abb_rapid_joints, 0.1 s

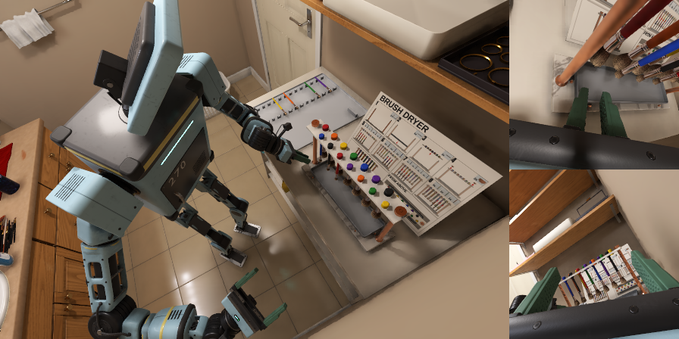R joints 29 50 -28 96 7 46 -111, 506 -249 222, 51 73 45, 86 -41 -31, 99. L joints 25 28 -32 135 -14 -95 -99, 441 241 109, 74 24 -63, 55 -75 37, 18. Torso joints 475. Base. Camera 632 -273 906, -38 42 -82, 89 41 -20
T_ROB_R: MoveAbsJ [29.4,49.6,-28.3,95.5,6.8,45.7,-110.9], vmax, fine, tool0;
T_ROB_R: g_MoveTo 99.5;
T_ROB_L: MoveAbsJ [24.6,28.0,-31.7,135.2,-13.6,-95.0,-99.2], vmax, fine, tool0;
T_ROB_L: g_MoveTo 17.8;
Set_torso [474.9];
Set_base [0.0,0.0,0.0];

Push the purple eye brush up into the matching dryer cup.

T_ROB_L: MoveAbsJ [16.8,32.4,-15.6,136.9,8.0,-94.7,-95.5], vmax, fine, tool0;
Set_base [0.1,-0.1,0.0];
